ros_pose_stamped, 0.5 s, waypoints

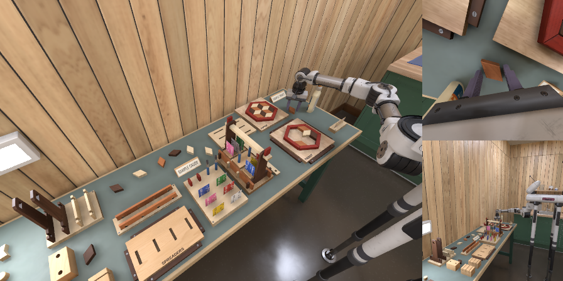R 797 -268 24, 0 0 -100, 80 60 0, 46. Base. Camera 243 703 809, 58 -38 -72, -58 -82 -4
pose: {position: {x: 0.7968, y: -0.2685, z: 0.0241}, orientation: {x: 0.448, y: 0.894, z: -0.001, w: 0.001}}
gripper: {position: 0.0464}
base: {forward: 0.0000, left: 0.0000, turn_left: 0.000}

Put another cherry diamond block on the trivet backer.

pose: {position: {x: 0.7968, y: -0.2686, z: 0.0371}, orientation: {x: 0.448, y: 0.894, z: -0.001, w: 0.001}}
gripper: {position: 0.0230}
